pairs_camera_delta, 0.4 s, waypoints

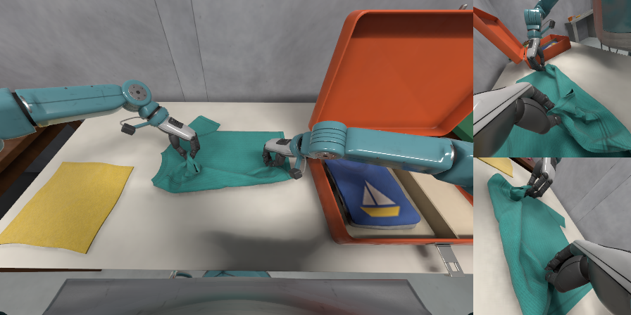R 119 23 540, -1 60 80, -61 -63 48, 0, tips 15 47 121, 22 56 125, 5 56 124. L -165 -4 534, 0 78 63, -100 5 -7, 0, tips 17 -44 123, 21 -58 126, 4 -51 123. Base. Head 0 54. Camera 491, 0 -58 -81

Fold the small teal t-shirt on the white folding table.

R: position x=+16 y=+1 z=-23 rotation rx=-1.9 ry=+1.1 rz=+1.2 thumb thumb_x=+6 thumb_y=+30 thumb_z=-18 index index_x=-3 index_y=-28 index_z=-15 middle middle_x=+0 middle_y=-12 middle_z=-6 | L: position x=+1 y=+5 z=-23 rotation rx=+3.2 ry=-0.1 rz=+0.0 thumb thumb_x=+4 thumb_y=-36 thumb_z=-22 index index_x=-3 index_y=+28 index_z=-15 middle middle_x=+1 middle_y=+9 middle_z=-5 | head pan=-0.1 tilt=+0.0
